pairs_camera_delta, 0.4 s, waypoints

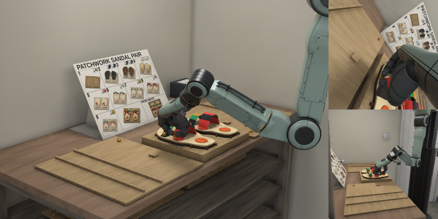R 38 88 1773, 15 81 56, -79 -24 57, 0, tips 22 42 129, 24 67 131, 8 54 77, -13 50 68. Base. Camera 673, 1 -96 -29

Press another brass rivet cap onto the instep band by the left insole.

position x=+9 y=-7 z=+32 rotation rx=+0.5 ry=+0.4 rz=+0.1 grip=+1 thumb thumb_x=+2 thumb_y=+12 thumb_z=-6 index index_x=+2 index_y=-11 index_z=-7 middle middle_x=+0 middle_y=+0 middle_z=-1 ring ring_x=+0 ring_y=+0 ring_z=+0 | base forward=+0 left=+0 turn_left=+0.0
